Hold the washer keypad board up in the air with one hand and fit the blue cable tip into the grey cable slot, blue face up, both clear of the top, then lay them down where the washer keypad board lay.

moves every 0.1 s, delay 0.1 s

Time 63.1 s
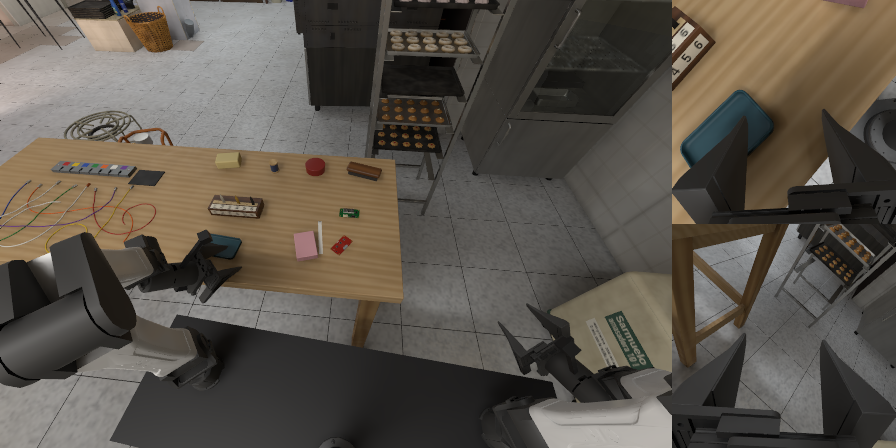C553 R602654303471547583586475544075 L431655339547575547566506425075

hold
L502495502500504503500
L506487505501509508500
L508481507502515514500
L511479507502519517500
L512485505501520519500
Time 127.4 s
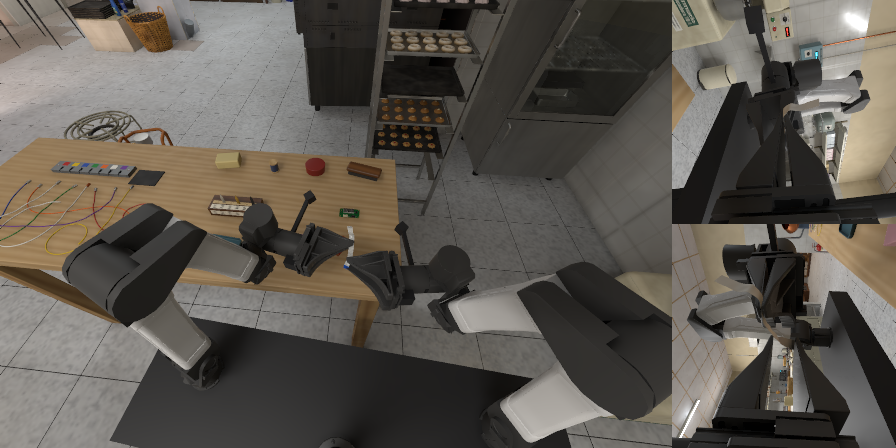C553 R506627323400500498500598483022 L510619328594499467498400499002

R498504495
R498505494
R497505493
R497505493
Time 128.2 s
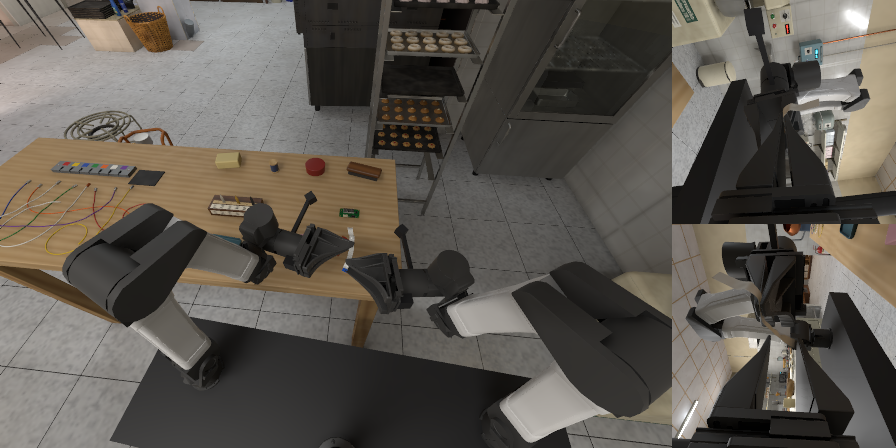C553 R505627322400499499499599484027 L510620327594499466499400500002

hold
hold
R499506494
R499508494
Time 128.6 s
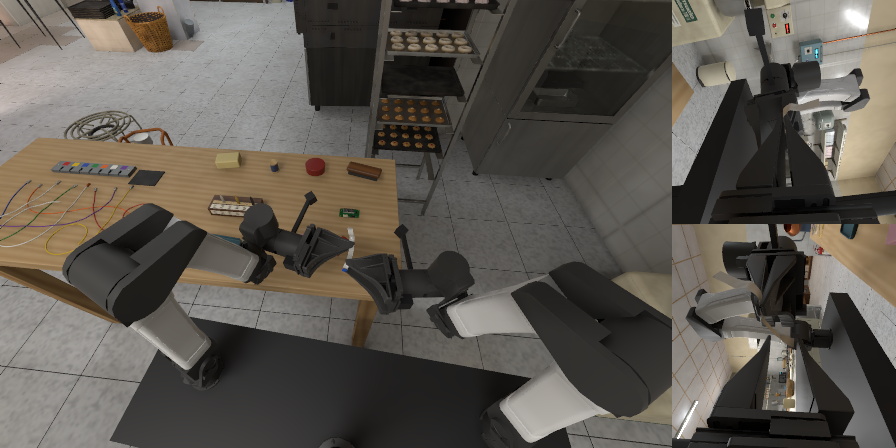C553 R505627321400499499499599484027 L510620327594499465499400500002

R500509493
R500509493
R500509492
R500509492
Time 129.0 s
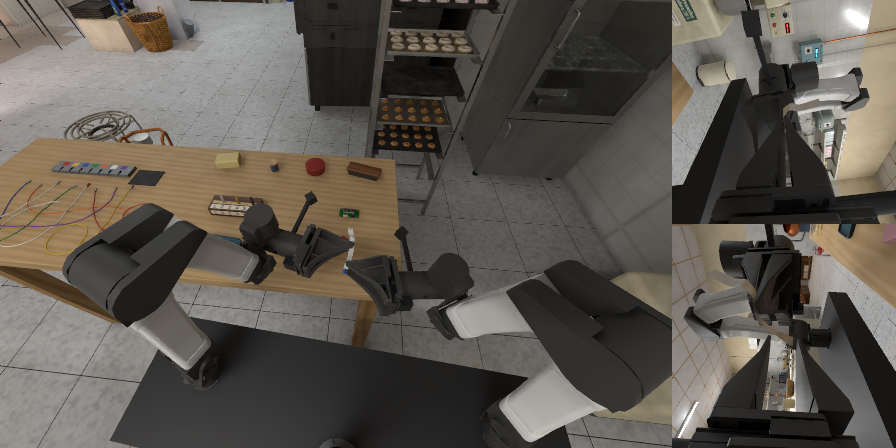C553 R505629321400499499499599484026 L510620327594499465499400500002

R500510491
R500510491
R500510492
hold
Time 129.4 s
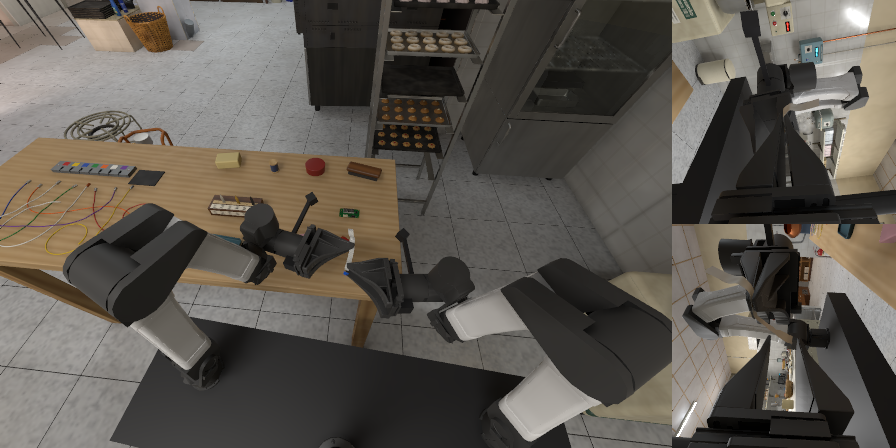C553 R506630320400499500499599485026 L510620327594499465499400501002

hold
hold
hold
hold
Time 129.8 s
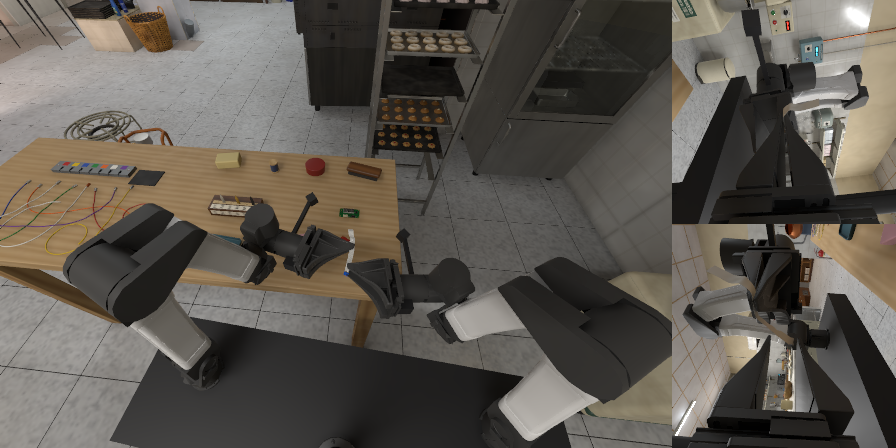C553 R506630320400498500498599486026 L510620327593499464499400501002

hold
hold
hold
hold
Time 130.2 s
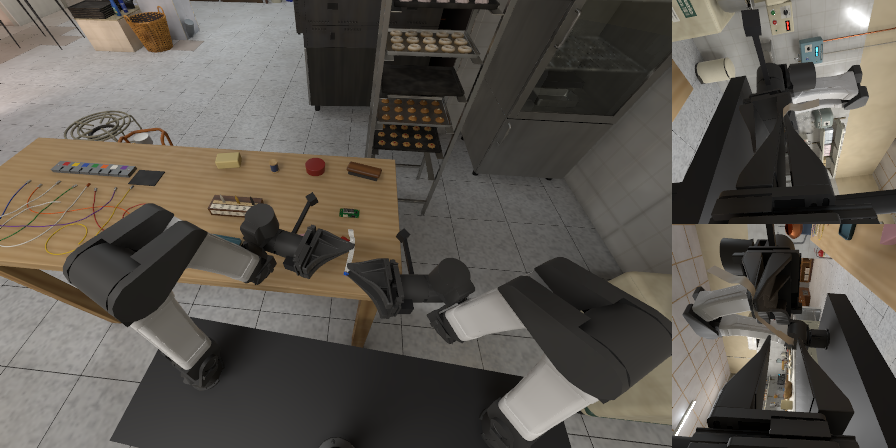C553 R506630320400498500498599486026 L510620327593499464499400501002

hold
hold
hold
hold
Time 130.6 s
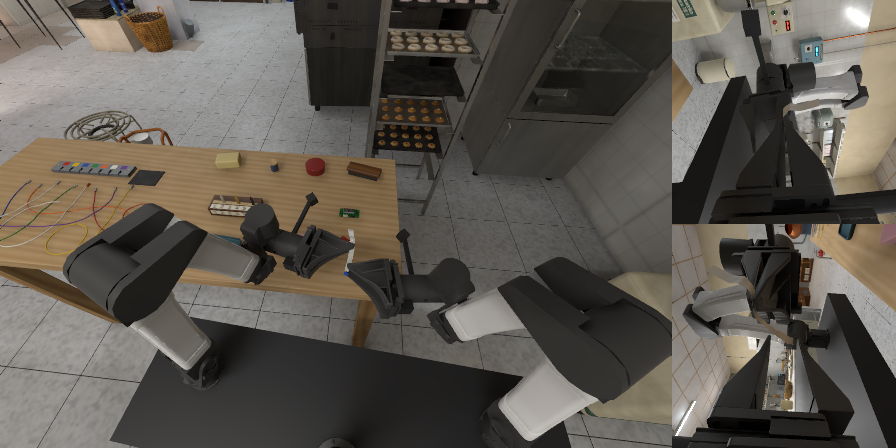C553 R506630320400498500498599486026 L510620327593499464499400501002

hold
hold
hold
hold
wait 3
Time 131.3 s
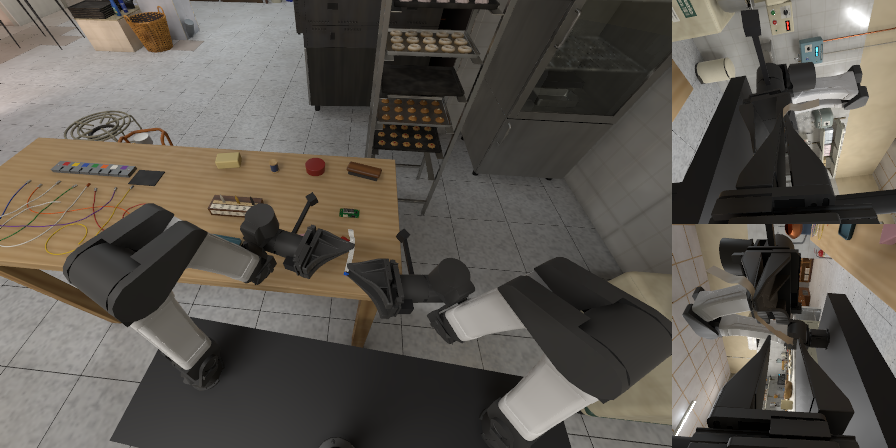C553 R506630320400498500498599486026 L510620327593499464499400501002

hold
hold
hold
hold
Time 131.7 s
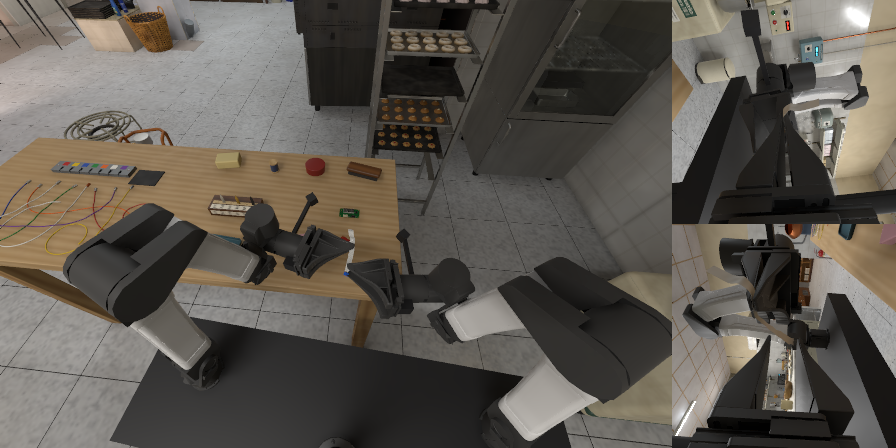C553 R506630320400498500498599486026 L510620327593499464499400501002

hold
hold
hold
hold
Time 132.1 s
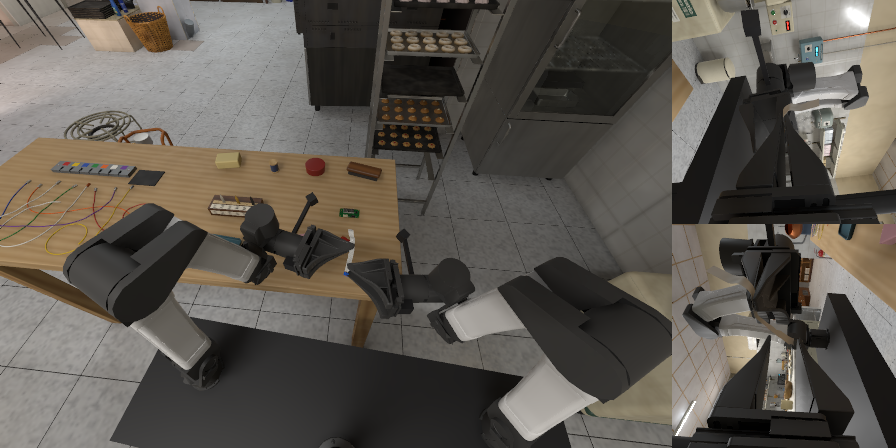C553 R506630320400498500498599486026 L510620327593499464499400501002

hold
hold
hold
hold
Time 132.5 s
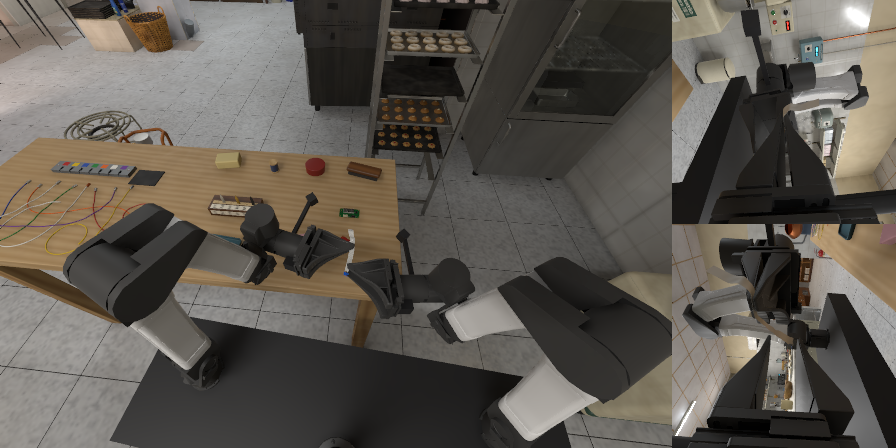C553 R506630320400498500498599485026 L510620327593499464499400501002

hold
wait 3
R498504496
R498501499
R498498502
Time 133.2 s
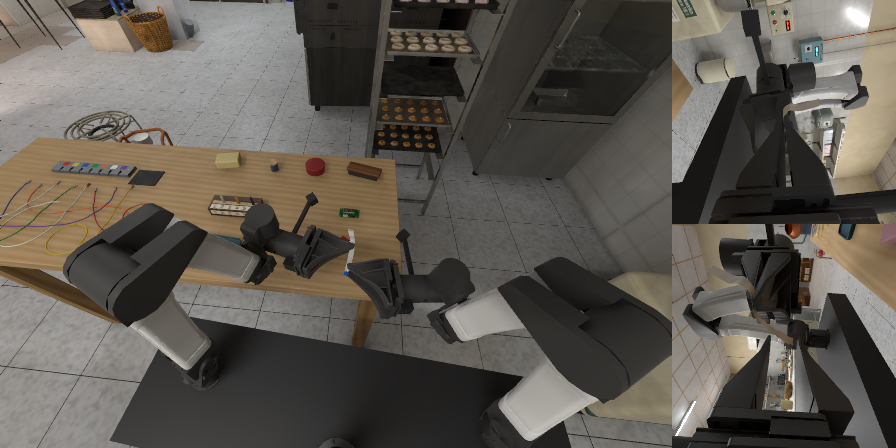C553 R506630321400498500498599486027 L510620327593499464499400501002

R499496503
R499496504
R499496505
R499498503
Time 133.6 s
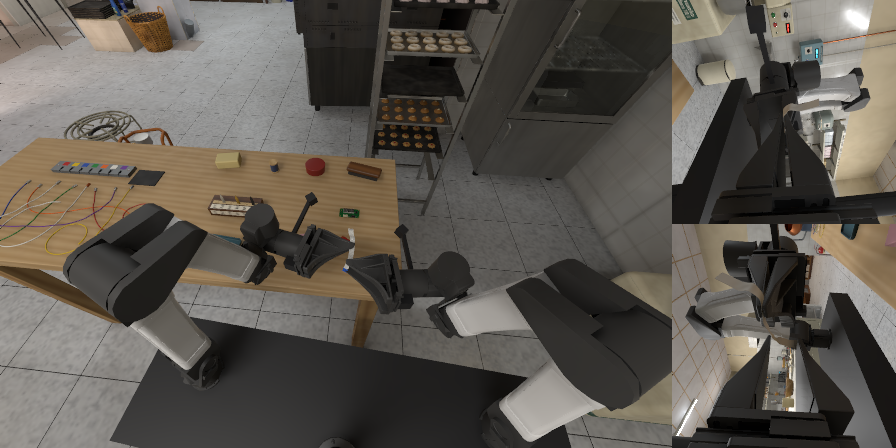C553 R505627323400499499499599485027 L510620327594499466499400501002

hold
hold
hold
hold
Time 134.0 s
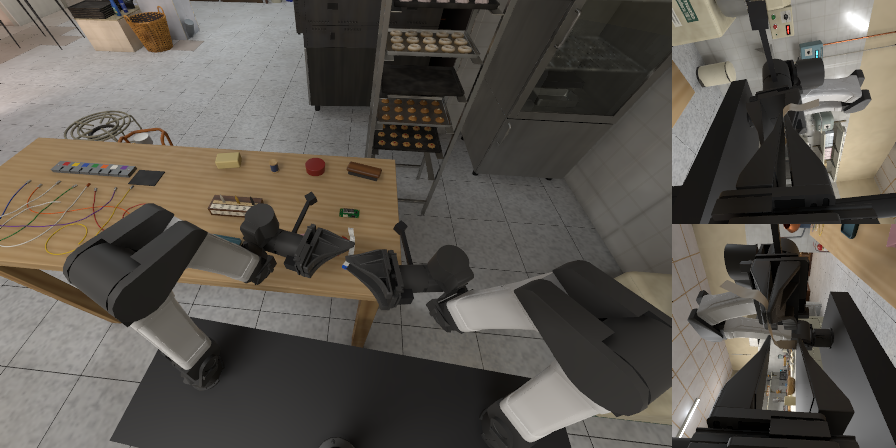C553 R505626324400499498500599483027 L510620328594499466499400501002

hold
hold
L500497502503498499515
hold
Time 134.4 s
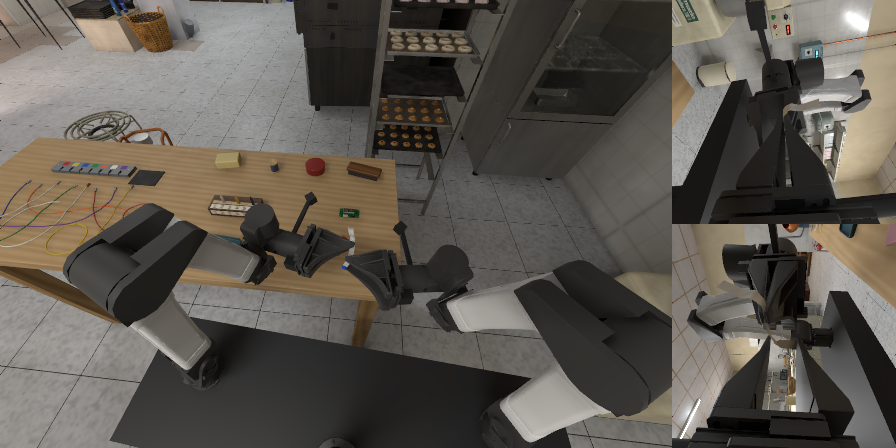C553 R505627324400499498500598482027 L510620328594499466499400500003

hold
hold
L500500502
hold
